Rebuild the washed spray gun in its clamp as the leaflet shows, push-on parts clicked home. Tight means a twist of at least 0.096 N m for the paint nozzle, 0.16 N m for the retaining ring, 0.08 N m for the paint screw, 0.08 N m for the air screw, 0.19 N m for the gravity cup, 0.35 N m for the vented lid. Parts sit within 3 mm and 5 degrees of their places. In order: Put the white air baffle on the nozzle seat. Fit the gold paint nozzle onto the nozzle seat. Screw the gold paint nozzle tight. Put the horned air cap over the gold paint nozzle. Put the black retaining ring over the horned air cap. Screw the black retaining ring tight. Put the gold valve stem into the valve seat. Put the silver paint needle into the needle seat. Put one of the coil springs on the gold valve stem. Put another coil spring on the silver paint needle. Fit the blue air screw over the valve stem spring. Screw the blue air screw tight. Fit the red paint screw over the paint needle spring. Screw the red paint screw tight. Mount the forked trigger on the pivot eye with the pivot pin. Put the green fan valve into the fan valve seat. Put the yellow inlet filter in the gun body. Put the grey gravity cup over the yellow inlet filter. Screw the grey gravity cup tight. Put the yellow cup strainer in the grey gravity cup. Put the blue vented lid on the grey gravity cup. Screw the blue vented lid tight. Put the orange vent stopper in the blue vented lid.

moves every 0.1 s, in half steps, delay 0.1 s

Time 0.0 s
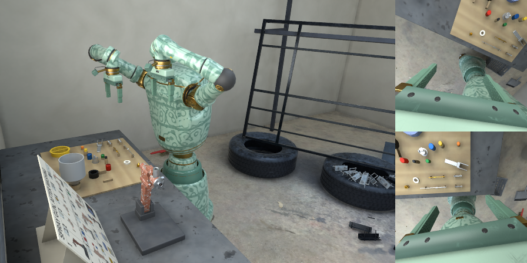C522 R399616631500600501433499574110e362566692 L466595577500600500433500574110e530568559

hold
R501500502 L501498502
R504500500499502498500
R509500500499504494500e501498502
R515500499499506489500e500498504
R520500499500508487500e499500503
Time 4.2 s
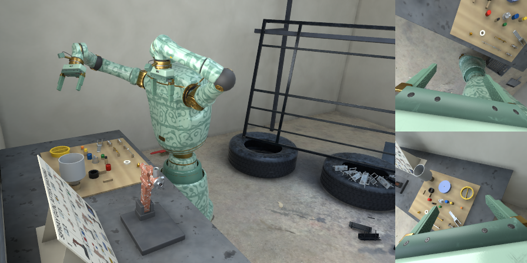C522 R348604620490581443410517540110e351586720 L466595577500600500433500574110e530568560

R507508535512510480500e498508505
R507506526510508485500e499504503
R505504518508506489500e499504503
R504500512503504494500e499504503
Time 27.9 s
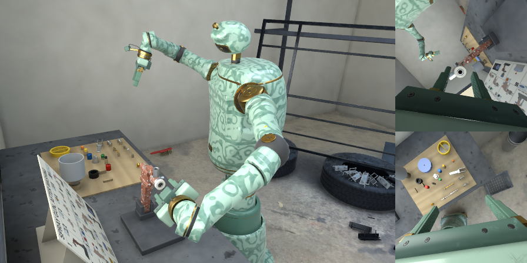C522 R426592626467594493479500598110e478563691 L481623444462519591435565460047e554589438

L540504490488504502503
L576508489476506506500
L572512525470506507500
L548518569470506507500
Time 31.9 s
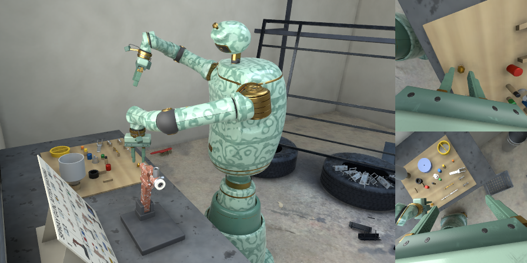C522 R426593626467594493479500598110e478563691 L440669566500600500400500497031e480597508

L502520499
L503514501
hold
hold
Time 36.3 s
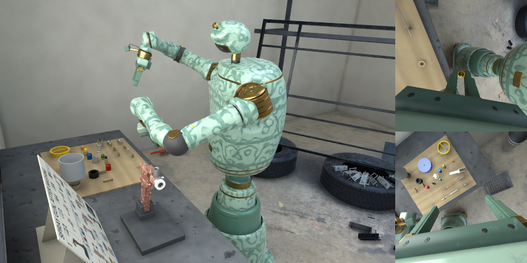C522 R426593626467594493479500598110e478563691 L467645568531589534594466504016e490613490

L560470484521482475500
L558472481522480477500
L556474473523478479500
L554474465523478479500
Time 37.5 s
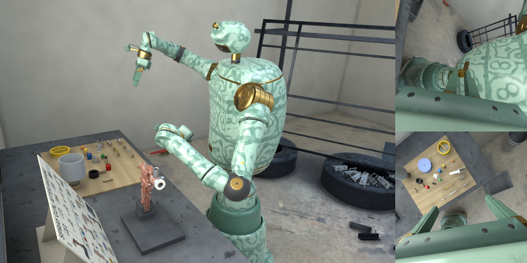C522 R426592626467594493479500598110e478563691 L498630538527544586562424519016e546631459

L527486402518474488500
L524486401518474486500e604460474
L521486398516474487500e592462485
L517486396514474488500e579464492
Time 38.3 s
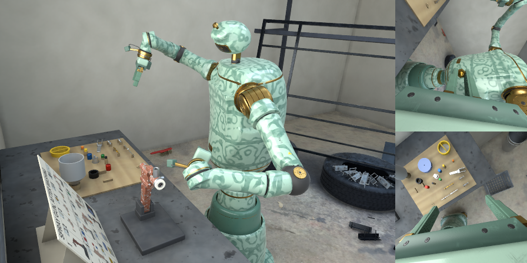C522 R426592626467594493479500598110e478563691 L506623494495520598536409520016e581616452

L503482394514474488500
L496482395514474488500e503488494
L489482395513474486500
L483482396512472489500
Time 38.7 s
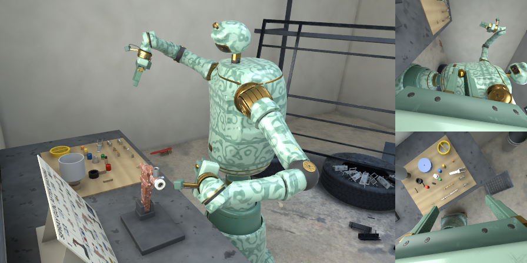C522 R426593626467594493479500598110e478563691 L505619471478511597522404516016e582612450

L471484398512470489500
L455492402514470488500
L435506417517470489500
L421520433517472489500e437516493
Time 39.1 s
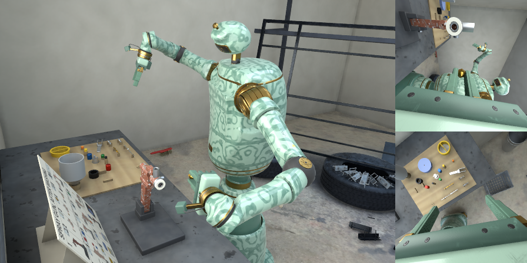C522 R426592626467594493479500598110e478563691 L497617450459504591510401509016e573608446

L427526457514478488500
L443526478511486487500
L468518492507492492500
hold
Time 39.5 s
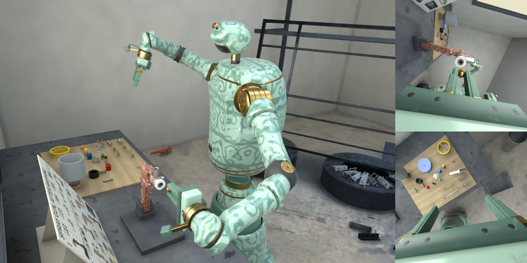C522 R426592626467594493479499598110e478563691 L483621442448500585500400499016e563612446

hold
hold
L489498513
L477494526499500503500
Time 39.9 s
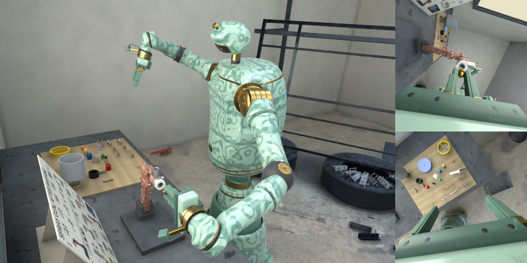C522 R426592626467594493479500598110e478563691 L482622442446500584499400499016e563613446

L483494523
L491498514
L496500509
L497500506
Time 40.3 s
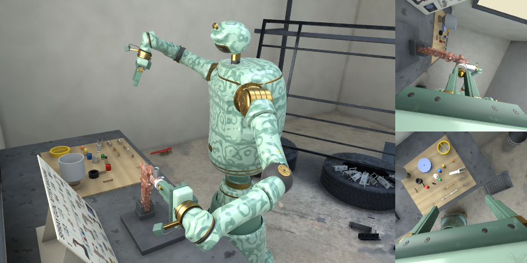C522 R426592626467594493479500598110e478563691 L479621446447499585500400500016e563615447

L497500504
hold
hold
L499500503474500536500
L499500503451500574500
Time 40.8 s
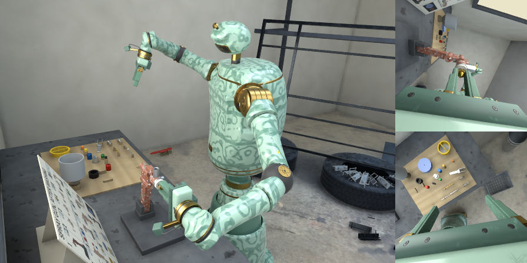C522 R426592626467594493479500598110e478563691 L479621446447500585504400502016e563615447

L499500503444500586500
L499500503442500587500e492518511
L499500503440498588500
L497500504440498588500
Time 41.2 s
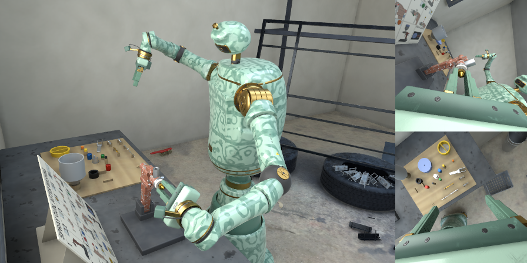C522 R426592626467594493479500598110e478563691 L479621446447499585562432538016e562618449

L497500504442498587500
L497500504442500587500
L497500504440498588500e495512507
L499500503440498588500
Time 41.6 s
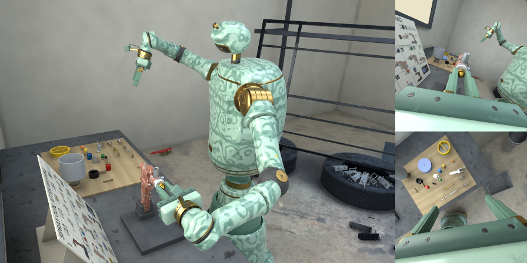C522 R426592626467594493479500598110e478563691 L479621446447499585585505553016e561620450

L497500504441498586500
L497500504440498588500
L498500505440498588500e497512506
L498500505440498588500
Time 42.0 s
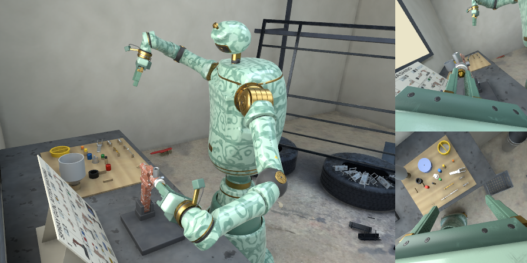C522 R426592626467594493479500598110e478563691 L479621446447499585556575536016e560621451

L498500505442500587500
L498500505442500587500
L498500505442500587500e495510507
L498500505440500588500
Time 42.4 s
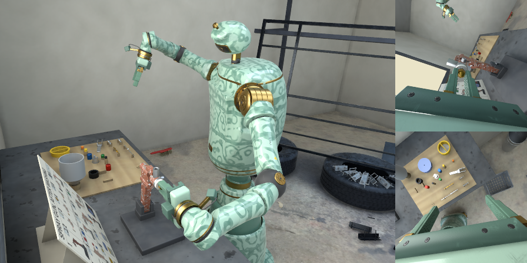C522 R426592626467594493479499598110e478563691 L479621446447499585494600497016e559622451

L498500505442500587500
L498500505442500587500
L498500505440498588500
L498500505440498588500e497510506
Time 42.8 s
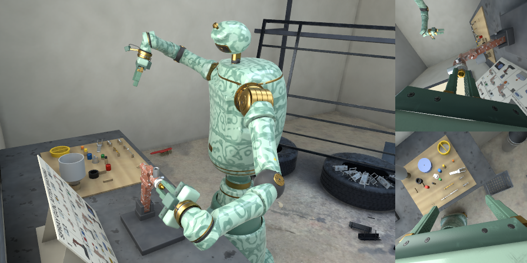C522 R426592626467594493479499598110e478563691 L479621446447499585436565460016e559623452

L498500505440500588500
L498500505442500587500
L498500505440500588500
L500500504444498582500
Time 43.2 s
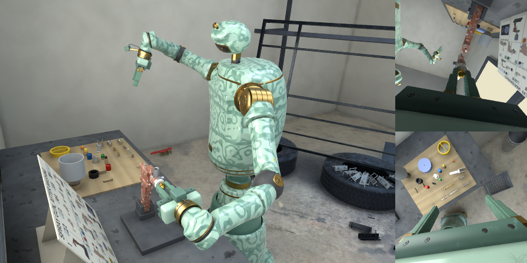C522 R426592626467594493479499598110e478563691 L479621446447499585416491447016e559623452

L501500502465498550500
L502500499487500518500
hold
L502500499
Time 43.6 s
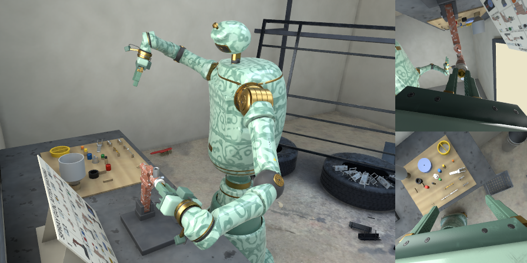C522 R426592627467594493479500598110e478563691 L479621446446500584425455452016e559623452

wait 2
L500500500500500500511
L501500502503500494500e495506503
L501500502525502462500e496506505
L500498500547502430500
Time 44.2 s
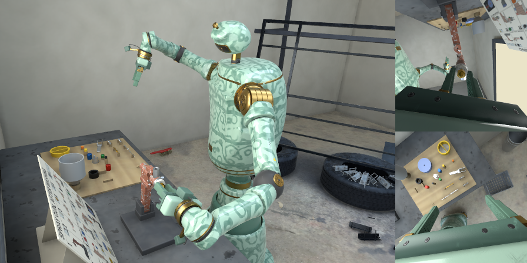C522 R426592626467594493479500598110e478563691 L479621447446500584422461451027e559624453

L500498500557500415500
L500498500558500413500
L500500500558500413500
L500500500559500410500
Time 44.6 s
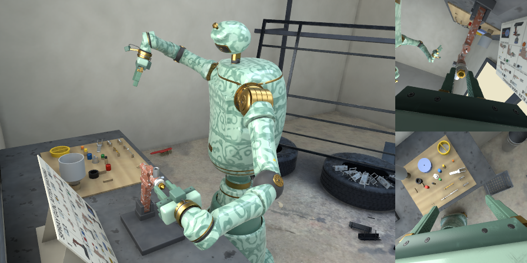C522 R426592626467594493479500598110e478563691 L479621447447499585421536450027e559623452

L501500502559502410500e500500500
L501500502558502413500
L500498500558500413500
L502498499556500414500
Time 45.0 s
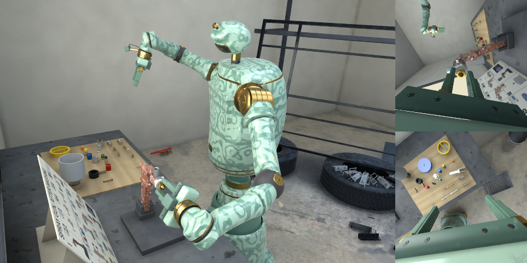C522 R426592626467594493479500598110e478563691 L478621447447499585468593480027e559623451

L502500499556500414500e502498499
L500500500558500413500
L500498500560500412500
L502498499558500413500
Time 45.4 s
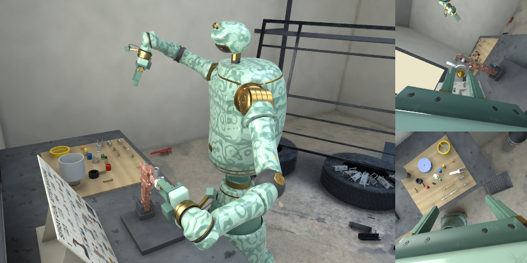C522 R426592626467594493479500598110e478563691 L478621447446499584533592522027e560622451

L503500501557502411500e503496496
L501500502558502413500
L500500500558500413500
L500498500558500413500
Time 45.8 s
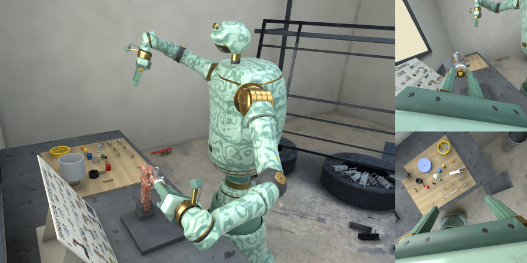C522 R426593626467594493479500598110e478563691 L479622447447499585579535550027e561621450

L503498501558500413500
L503500501558500413500e503494496
L500500500560502412500
L500498500560502412500
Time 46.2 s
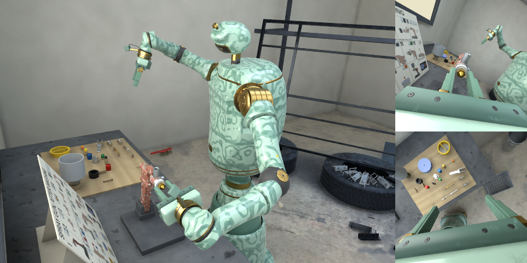C522 R426592626467594493479500598110e478563691 L479622447446500584576457548027e562619449

L502498499558500413500
L502498499558500413500e504492495
L500500500558500413500
L501500502553500420473
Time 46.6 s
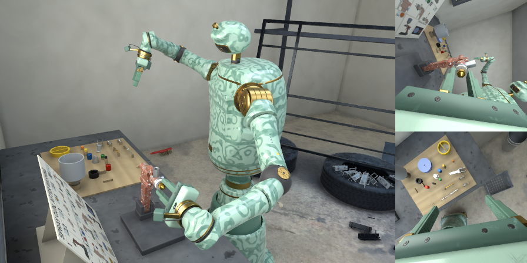C522 R426592626467594493479500598110e478563691 L479621447446499584526405516027e563616448

L503498501533500451500
L502498499506500490500
L500500500478500535500
L500500500453500570500e493516508
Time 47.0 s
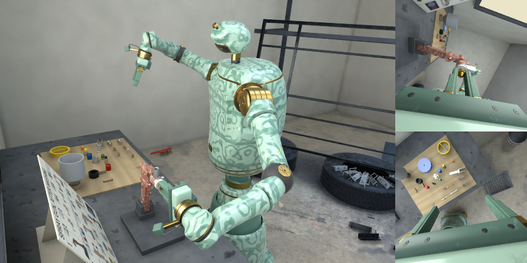C522 R426592626467594493479500598110e478563691 L479621447446500584501400500016e563615447

L500500500442500587500
L500500500441500590500
L500500500440500588500
L500500500440498588500
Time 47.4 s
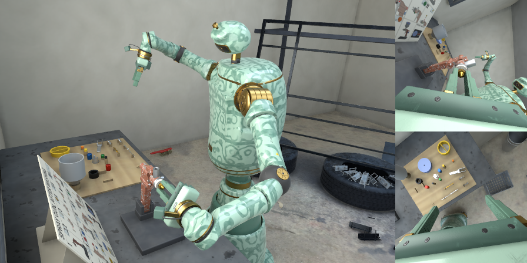C522 R426592626467594493479500598110e478563691 L479621447447499585560429537016e562618449

L500500500440498588500e496516509
L500500500441498590500
L500500500441498590500
L501500502440498588500
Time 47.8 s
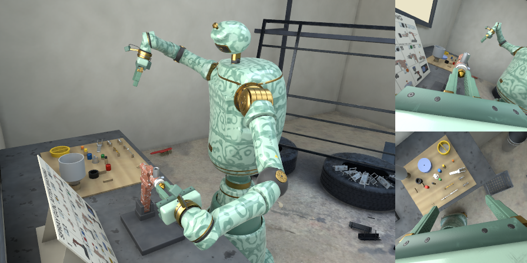C522 R426593626467594493479500598110e478563691 L479621447447499585585503553016e561620450

L501500502440498588500
L501500502441498590500e494510506
L501500502440500588500
L501500502440498588500
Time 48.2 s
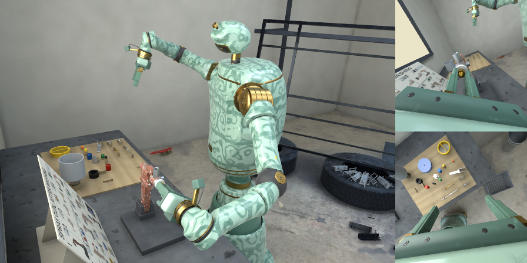C522 R426592626467594493479500598110e478563691 L479621447447499585556575536016e560621451

L501500502440498588500
L501500502442500587500e496510505
L501500502441500590500
L501500502441500590500
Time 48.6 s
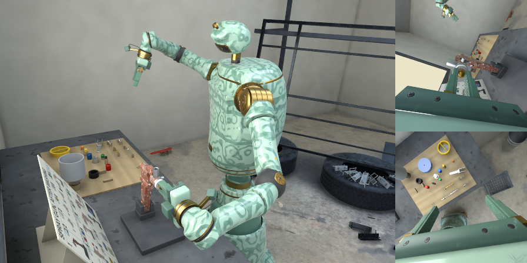C522 R426593626467594493479500598110e478563691 L479621447447499585492600496016e559623452

L501500502440500588500
L501500502440498588500
L501500502440498588500e497508506
L501500502440498588500
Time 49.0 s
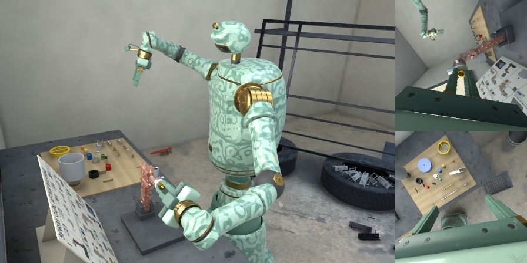C522 R426592626467594493479500598110e478563691 L479621447447499585433562458016e559624452

L499500503442500587500
L499500503440500588500
L501500502440498588500
L501500502444498582500
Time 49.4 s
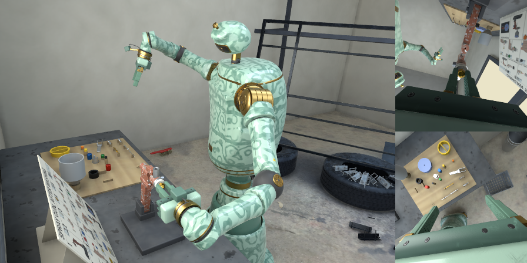C522 R426592626467594493479500598110e478563691 L479621447447499585416486447016e559624452

L501500502465500553500e497506504
hold
hold
hold
